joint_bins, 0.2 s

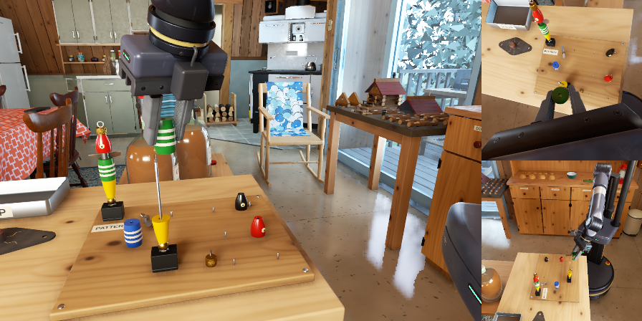R joints -19 30 85 152 -52 69, 569 92 229, 37 -26 -89, -57 -82 0, 28. Torso joints 507. Camera 355 448 320, 27 -91 -31, -96 -29 0

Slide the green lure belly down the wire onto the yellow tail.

133 134 119 130 128 121 0 128
